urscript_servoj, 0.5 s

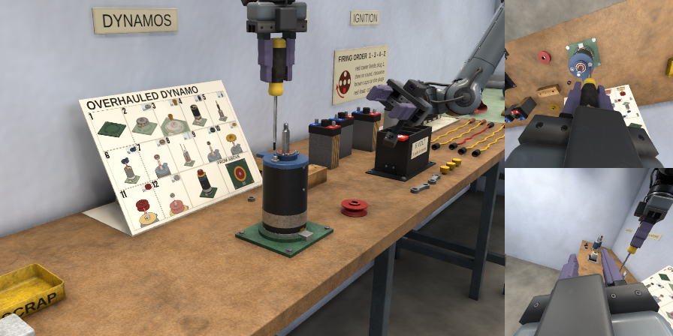R joints 27 6 -102 27 55 63 45, 389 57 276, 11 98 15, 85 -18 50, 44. L joints 31 -5 -19 62 70 -97 94, 559 167 328, 1 -2 -100, 58 81 -1, 30. Torso joints 774. Base. Camera 143 942 427, 49 -82 -30, -86 -52 -1
servoj([0.4698, 0.0982, -1.7791, 0.4741, 0.9624, 1.1069, 0.7893]) # right
rq_move(135) # right
servoj([0.5409, -0.0945, -0.3368, 1.0860, 1.2213, -1.6860, 1.6392]) # left
rq_move(174) # left
set_torso([0.774])
set_base([0.000, 0.000, 0.0000])

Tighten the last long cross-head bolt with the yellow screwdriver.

servoj([0.5329, -0.1141, -0.2869, 1.0740, 1.1771, -1.6575, 1.6027]) # left
rq_move(255) # left
set_base([0.000, 0.000, 0.0003])
